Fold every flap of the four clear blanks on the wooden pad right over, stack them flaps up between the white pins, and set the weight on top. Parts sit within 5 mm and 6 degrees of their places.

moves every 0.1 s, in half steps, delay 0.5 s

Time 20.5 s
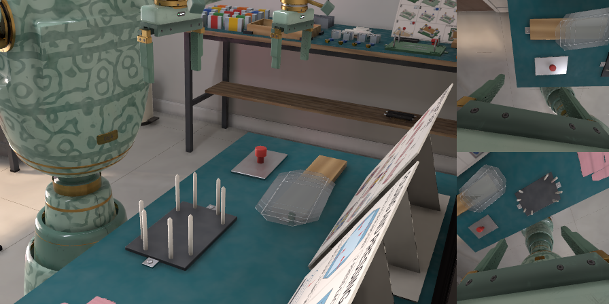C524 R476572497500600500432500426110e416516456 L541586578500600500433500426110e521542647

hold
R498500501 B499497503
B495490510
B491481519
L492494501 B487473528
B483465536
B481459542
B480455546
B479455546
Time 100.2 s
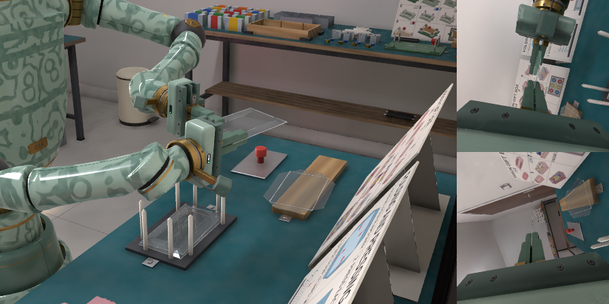C524 R510595480568501574494600504001e401604448 L500595492573507432495600505001e476575597

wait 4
R498498500500500502519
hold
hold
hold
R491500478
R477500439
R468504423
R469508433
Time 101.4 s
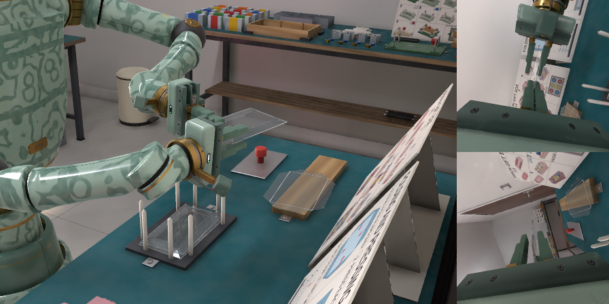C524 R509595480568502573493600504020e401604448 L500595492573507432495600505001e476575597

R470522467
R464544502
R459542530
R460514552
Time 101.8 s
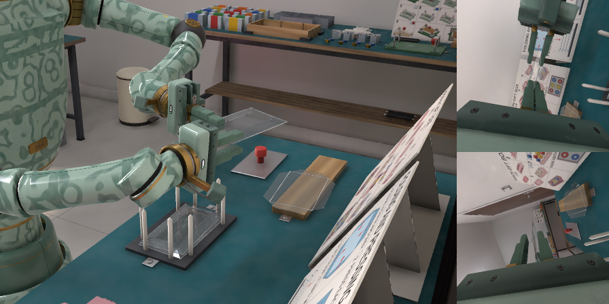C524 R506595472568502573493600504020e399604445 L500595492573507432495600505001e476575597

R468482554502500498496
R478466535
R491462516500498500500
R500464510
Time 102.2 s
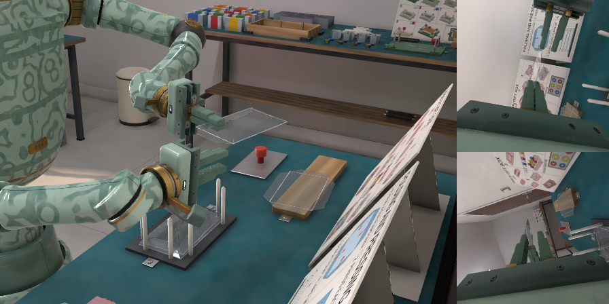C524 R499602467568502573493600504020e393606442 L500595492573507432495600505001e476575597

R509468516
R515480519
R521492525
R527504531
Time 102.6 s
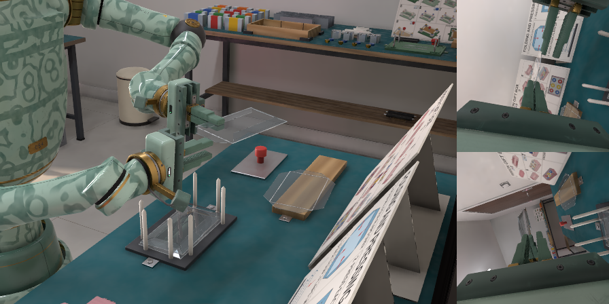C524 R493599476568501573493600504015e385612443 L500595492573507432495600505001e476575597

R523506529
hold
hold
hold
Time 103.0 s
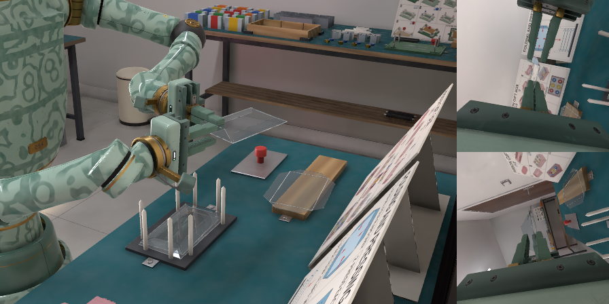C524 R496593479567502574493600504015e388610442 L500595492573507432495600504001e476575597

R500500500500500500484
hold
hold
hold
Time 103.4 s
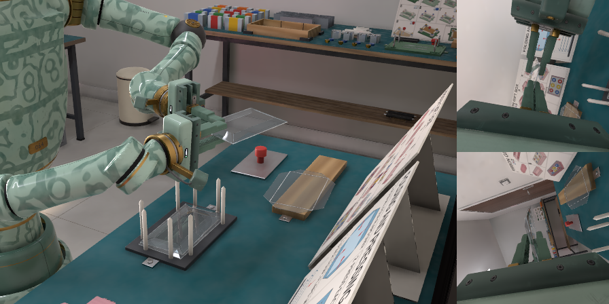C524 R500594484567501574494600504016e392609446 L500595492573507432495600505001e476575597

hold
hold
L498498502498500500529
hold
